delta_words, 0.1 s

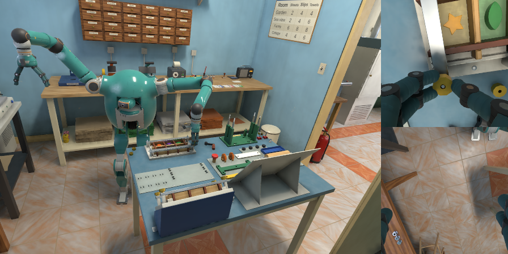R -816 397 1155, 0 100 0, 99 0 17, 126, tips 0 -75 146, 12 74 147, -12 74 147. L 86 730 1229, 1 100 0, -17 1 99, 14, tips 0 16 145, 12 -14 146, -12 -15 147. Base. Camera 805, 4 45 89, 100 -9 0

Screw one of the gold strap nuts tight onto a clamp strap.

R left 1 L left 2 up 1 near 2 tipaway 0 open 2t500502500i500498500m500498500 B500500500
